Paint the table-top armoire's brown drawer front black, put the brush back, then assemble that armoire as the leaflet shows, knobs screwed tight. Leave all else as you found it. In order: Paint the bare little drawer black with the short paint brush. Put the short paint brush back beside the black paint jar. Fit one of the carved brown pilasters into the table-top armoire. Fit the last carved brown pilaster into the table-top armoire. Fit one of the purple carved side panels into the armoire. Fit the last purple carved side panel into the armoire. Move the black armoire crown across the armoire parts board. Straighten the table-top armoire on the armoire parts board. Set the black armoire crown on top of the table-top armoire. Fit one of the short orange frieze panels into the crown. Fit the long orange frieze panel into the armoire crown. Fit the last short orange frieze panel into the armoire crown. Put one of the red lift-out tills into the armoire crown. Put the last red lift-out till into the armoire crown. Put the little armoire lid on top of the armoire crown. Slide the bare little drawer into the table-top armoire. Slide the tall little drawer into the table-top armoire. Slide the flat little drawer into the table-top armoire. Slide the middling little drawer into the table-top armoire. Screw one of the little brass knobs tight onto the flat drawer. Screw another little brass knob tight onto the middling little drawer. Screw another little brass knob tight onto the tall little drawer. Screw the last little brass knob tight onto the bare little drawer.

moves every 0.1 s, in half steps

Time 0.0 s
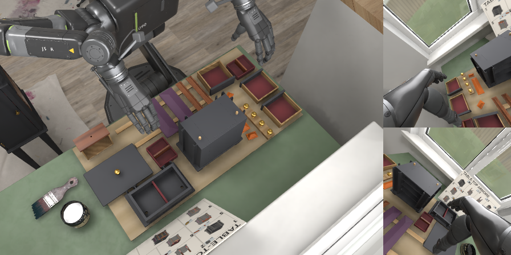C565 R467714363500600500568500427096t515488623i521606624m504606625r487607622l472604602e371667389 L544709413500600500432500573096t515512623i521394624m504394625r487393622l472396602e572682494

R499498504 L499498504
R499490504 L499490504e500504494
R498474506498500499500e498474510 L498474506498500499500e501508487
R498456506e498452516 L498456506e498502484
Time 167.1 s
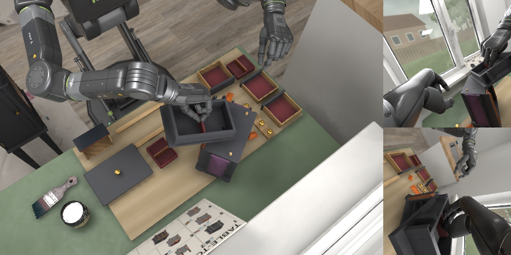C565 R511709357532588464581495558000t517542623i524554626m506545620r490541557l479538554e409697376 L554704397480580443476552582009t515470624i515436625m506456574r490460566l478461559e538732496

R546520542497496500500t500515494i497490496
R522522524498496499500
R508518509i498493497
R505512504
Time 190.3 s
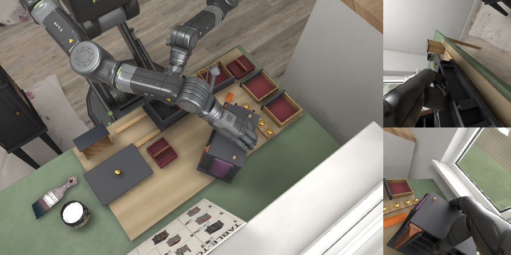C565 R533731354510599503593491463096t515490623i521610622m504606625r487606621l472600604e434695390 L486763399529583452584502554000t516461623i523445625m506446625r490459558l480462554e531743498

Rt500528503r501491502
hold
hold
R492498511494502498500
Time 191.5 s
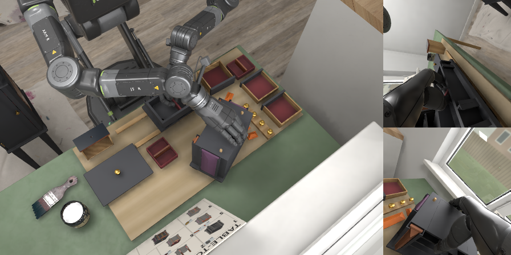C565 R526731358518598491585480451096t513490623i520610622m503606625r487607621l472600604e418699380 L486763399529583452584502554000t516461623i523445625m506446625r490459558l480462554e531743498

R492500517500516500500
R492502517499516502500
R494502518499516502500
R497502518500514500500t505527504
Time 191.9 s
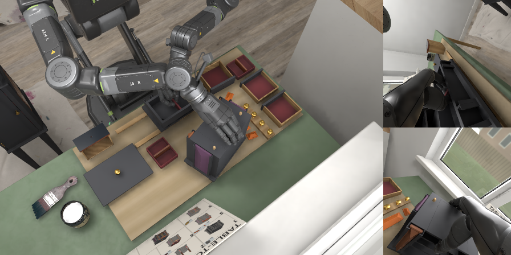C565 R524730359517598488578479441096t512490623i520610622m503606625r487607621l472600604e418698380 L486763399529583452584502554000t516461623i523445625m506446625r490459558l480462554e531743498

R497504518500514500500
hold
R502504514
hold
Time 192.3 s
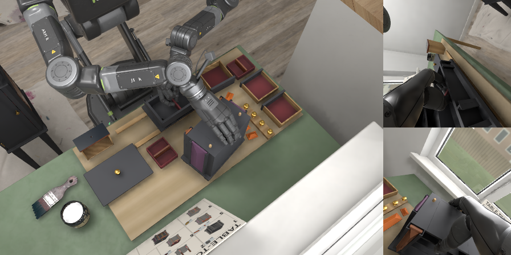C565 R523730359516598487574479436096t512490623i520610623m503606626r487607621l472600604e418698380 L486763399529583452584502554000t516461623i523445625m506446625r490459558l480462554e531743498

hold
hold
R498504503504502498500t506526504i500476506r501490502
R491504496507506498500
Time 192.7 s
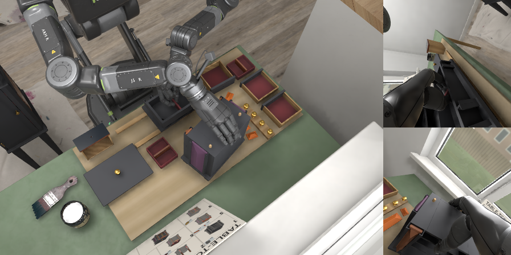C565 R523730359516598488574480436096t513489623i520610623m503605626r487607621l472600604e418699380 L486763399529583452584502554000t516461623i523445625m506446625r490459558l480462554e531743498

R490504500505510496500
R492500514502514497500
R496498522500516500500
R497498523500518500500e512492504
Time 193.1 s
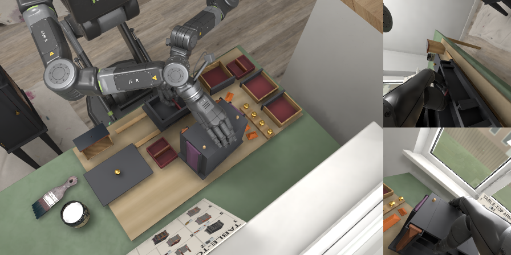C565 R520731359517598490567481429096t514489623i520609623m503605626r487606621l472600604e417700380 L486763399529583452584502554000t516461623i523445625m506446625r490459558l480462554e531743498

R499498527500516500500t503525504r501490502
R498500526500516500500
R499500527499516502500
R501502526499514502500
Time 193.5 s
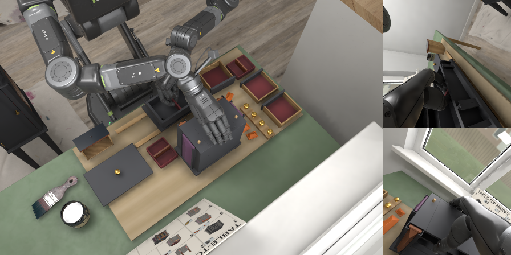C565 R519731361516598487558480421096t514489623i520609623m502605626r486606621l472600604e418698380 L486763399529583452584502554000t516461623i523445625m506446625r490459558l480462554e531743498

R503502522500508500500
hold
hold
hold
